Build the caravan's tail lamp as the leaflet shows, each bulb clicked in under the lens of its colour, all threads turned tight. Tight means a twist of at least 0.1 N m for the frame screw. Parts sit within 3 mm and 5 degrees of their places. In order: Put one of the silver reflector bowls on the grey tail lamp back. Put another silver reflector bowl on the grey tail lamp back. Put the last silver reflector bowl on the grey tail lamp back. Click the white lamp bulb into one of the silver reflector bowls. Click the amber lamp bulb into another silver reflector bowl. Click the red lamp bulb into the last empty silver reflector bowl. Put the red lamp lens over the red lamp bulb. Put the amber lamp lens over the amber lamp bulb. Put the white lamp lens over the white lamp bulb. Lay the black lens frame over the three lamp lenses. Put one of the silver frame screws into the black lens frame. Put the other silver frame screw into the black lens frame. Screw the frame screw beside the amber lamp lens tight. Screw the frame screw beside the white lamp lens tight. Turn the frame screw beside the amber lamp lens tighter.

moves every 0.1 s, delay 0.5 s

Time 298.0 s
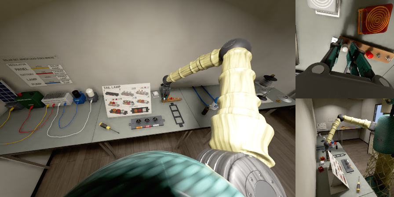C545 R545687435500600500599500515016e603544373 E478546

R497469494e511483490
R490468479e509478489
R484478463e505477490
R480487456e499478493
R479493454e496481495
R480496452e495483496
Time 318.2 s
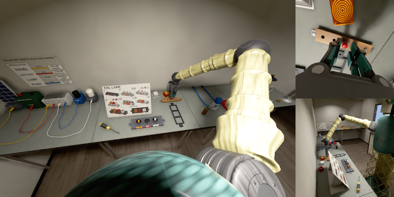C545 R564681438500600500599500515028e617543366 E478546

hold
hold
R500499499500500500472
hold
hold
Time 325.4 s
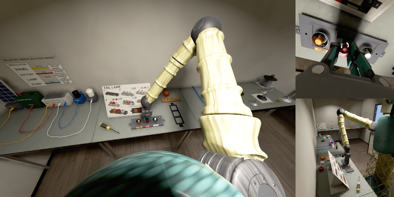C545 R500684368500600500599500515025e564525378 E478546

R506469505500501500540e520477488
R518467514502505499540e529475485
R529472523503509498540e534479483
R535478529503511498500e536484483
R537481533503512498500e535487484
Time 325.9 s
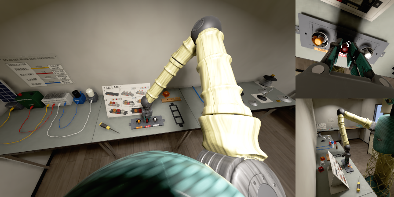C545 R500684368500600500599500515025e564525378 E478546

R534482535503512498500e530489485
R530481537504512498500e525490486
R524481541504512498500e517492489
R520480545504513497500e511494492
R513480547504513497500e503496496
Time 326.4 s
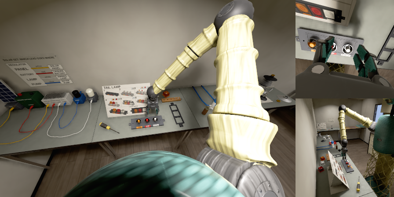C545 R513668379502600504600498501068e580514369 E478546

R507481548504512498500e497497500
R504481549504511498500e492498503
R503481549504511498500e489499504
R502482548504512498500e487501505
R500482550504512498500e483502507
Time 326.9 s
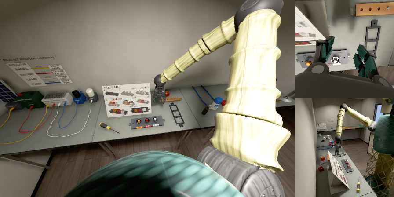C545 R527658402507599509597495477068e594509363 E478546

R495486549505513498500e475504511
R488493548505515497500e466508515
R477502543506516497500e455513519
R467512536506516497500
R461521524506514497500
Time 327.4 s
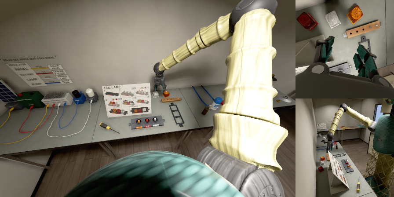C545 R529648430513598513589494455068e590509364 E478546

R458527515505513498500
R457530509505512498500
R457531506505512498500e449527511
R458532505504511499500
R462532505504510499500
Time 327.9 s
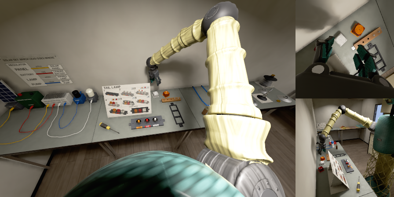C545 R518648453522596517572495431068e570515372 E478546

R473531503503507499500
R485528500
R496522499501501500500
R500514500
R500508500
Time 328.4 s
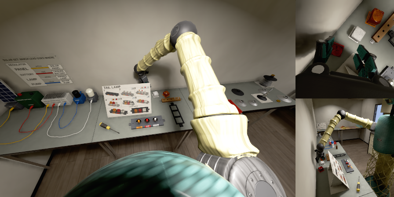C545 R495665458530594517554498416068e541529379 E478546

R499506500
hold
R500501499
hold
hold
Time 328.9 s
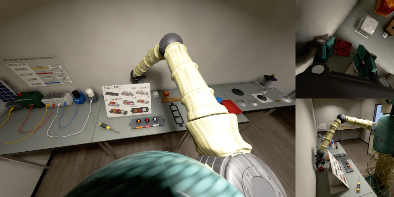C545 R489677458532593518550500413068e529541381 E478546

hold
R501508500500501500500
R502516501500502500500
R502520501e500517504
R500519500
R500514499
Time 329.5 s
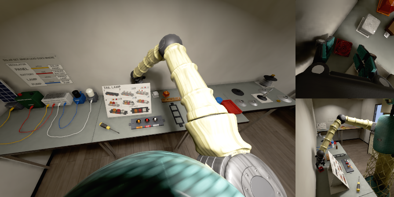C545 R489679458531593518550500413068e529542382 E478546

R500507500
R500503499
hold
hold
R499499500500500500482
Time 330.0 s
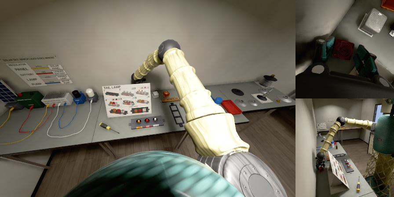C545 R490687458532593517548500412068e528549383 E478546

hold
hold
hold
R500500500
R500500500500500500494
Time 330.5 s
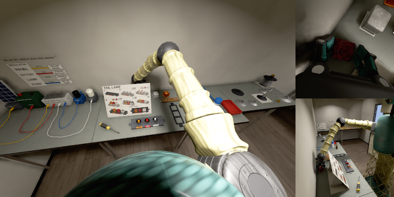C545 R490689458532593517548500412068e528550383 E478546

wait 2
R503485499
R508469499500499500500
R520461500500496500500
R533464499500492500500e535465495
R540467500499490500500
R543469501499491500500
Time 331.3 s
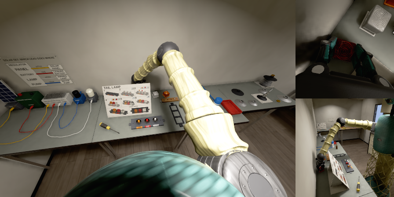C545 R490689459532593517548500412055e528550383 E478546

R541468500500491500500
R540467499500490499500e542472489
R541468497499490499500
R542470494499490500500
R541473487500490500500
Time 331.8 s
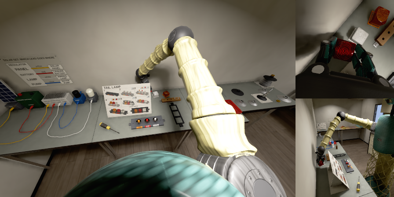C545 R503671459529593521557500418055e542532381 E478546

R539475480500489499500e544473478
R534478470500489499500e543474475
R530482463500489500500e539475473
R526488458499489499500e535477473
R521492454499490499500e530479475
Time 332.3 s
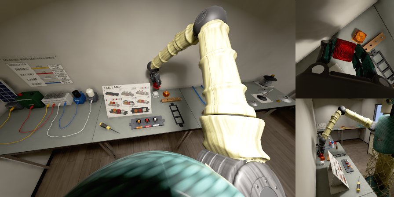C545 R526654458524593526572500431055e566517374 E478546

R515497452499491499500e524481476
R510500450499490500500e519483478
R502504449499489500500e514486482
R495506449499489499500e510490487
R486511452500489499500e504497495
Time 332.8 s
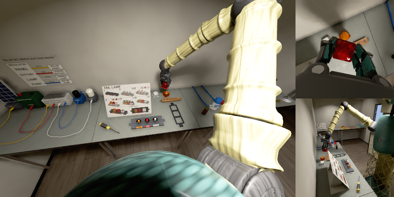C545 R545643441518593531586501448055e588502360 E478546

R477514457500489500500e499502502
R470516462499489500500e493507510
R465517466499490500500e488512516
R461519468499490500500e484515520
R460519471500490500500e481518522
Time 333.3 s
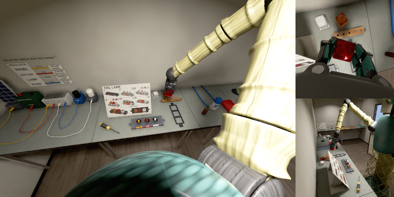C545 R549643413512593534594500467055e599493349 E478546

R460519472500490501500
R460519471500491501500
R460519471500491501500
R460519472500490500500e469522523
R461519472499490500500
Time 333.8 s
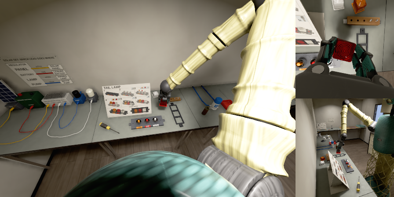C545 R533652392505593536599499487055e594498355 E478546

R464520474499491501500
R475524481500494501500
R487525490500497501500
R495520496
R500513499500499500500
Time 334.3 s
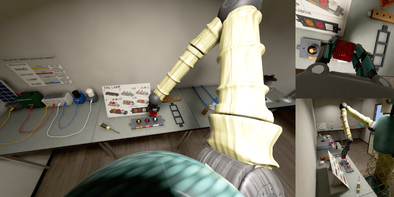C545 R511663376499593536600499505055e577509368 E478546

R500508500e501511504
R500505500e502508503
R500504500
hold
hold
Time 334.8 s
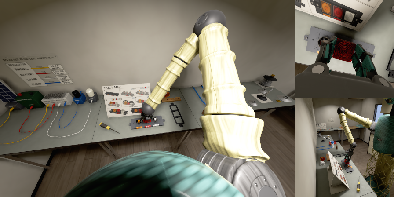C545 R500675367495593535599500515055e564522376 E478546

hold
hold
R500500500
hold
hold
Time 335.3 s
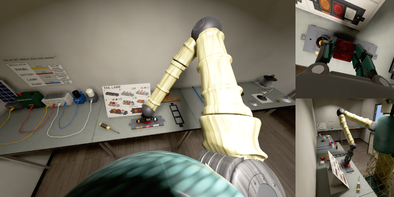C545 R500678367495593535599500515055e564525378 E478546

R500502500
R501505500
R501507500
R500507500
hold
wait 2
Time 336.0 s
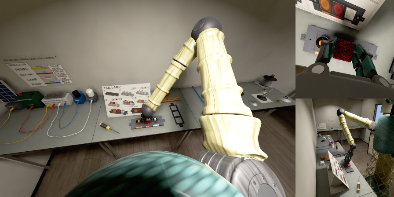C545 R500679367495593535599500515055e564526378 E478546

hold
R500505500
R500510500
R500510500
R500506500
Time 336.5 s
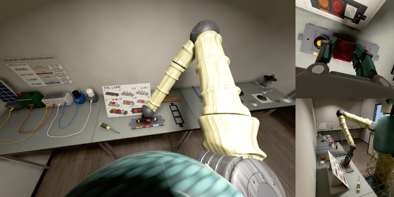C545 R500681368495593535599500515055e564528379 E478546

R500503500
R501502501
R499502501
R498503501
R498503499
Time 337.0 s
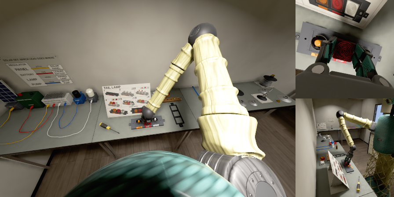C545 R500685367495593535599500515055e563531380 E478546

R499503498
R501503498
R502503499
hold
R501504500
